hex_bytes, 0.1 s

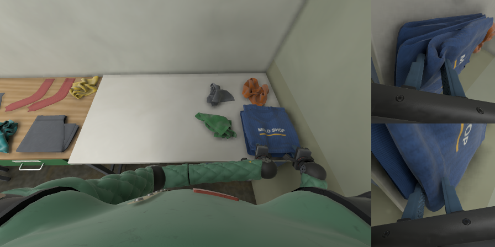R 607 794 317, 26 61 75, 0 -78 63, 27. L 406 794 329, 26 64 73, 0 -75 66, 27. Base. Head 0 58. Camera 1676, 0 85 53, 100 0 0

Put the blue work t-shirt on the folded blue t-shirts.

800800800800800800BD9800800800800800800BFD800800800800800
